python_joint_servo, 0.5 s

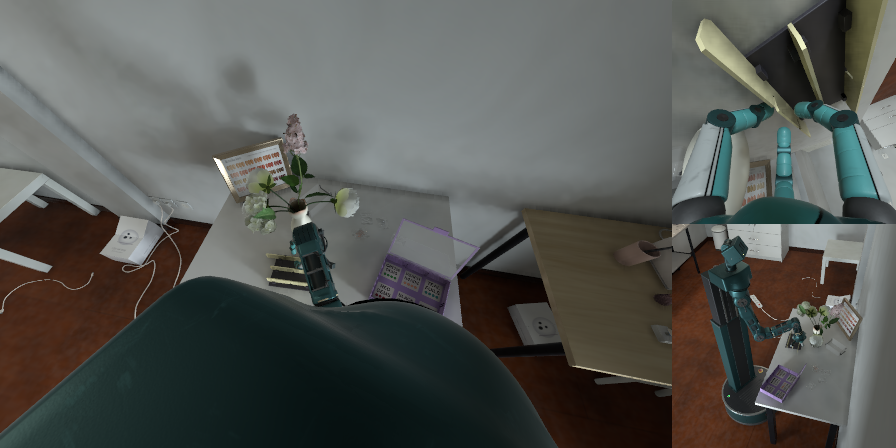R joints -57 8 99 -13 -93 -91, 265 358 43, -26 43 -87, -81 39 44, 30, tips 0 -23 153, 20 12 153, -20 12 153. Torso joints 679. Base. Head 38 58. Camera 84 43 809, 42 33 -85, 62 -79 0
arm.servo_j([-0.992, 0.139, 1.731, -0.231, -1.620, -1.587])
arm.gripper.move(0.030)
arm.move_thumb(0.000, -0.023, 0.153)
arm.move_index(0.020, 0.012, 0.153)
arm.move_middle(-0.020, 0.012, 0.153)
torso.move(0.679)
base.move(0.000, 0.000, 0.000)
head.move(0.665, 1.013)

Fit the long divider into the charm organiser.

arm.servo_j([-0.993, 0.133, 1.700, -0.233, -1.582, -1.577])
arm.gripper.move(0.020)
arm.move_thumb(0.000, -0.018, 0.153)
arm.move_index(0.015, 0.009, 0.153)
arm.move_middle(-0.015, 0.009, 0.153)
